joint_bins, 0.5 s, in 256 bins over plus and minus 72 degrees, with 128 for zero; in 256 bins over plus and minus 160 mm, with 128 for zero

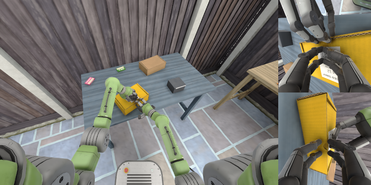R joints -12 -29 38 78 62 -36 -49, 546 6 857, 74 58 -34, 27 21 94, 14, tips 19 -14 147, 18 16 147, -18 16 147, -18 -15 146. L joints -5 -4 59 45 58 -102 -28, 589 40 871, 22 -47 -86, -35 78 -52, 0, tips 18 1 145, 18 -8 149, -18 -7 148, -18 2 144. Torso joints 712. Base. Head 0 52. Camera 107 0 1552, 61 0 -79, 0 -100 0

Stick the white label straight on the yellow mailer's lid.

130 124 129 132 129 126 128 49 128 122 128 128 134 127 128 134 128 128 121 128 128 125 133 130 130 124 131 0 129 136 131 128 120 132 128 120 132 128 135 131 128 128 128 128 128 128
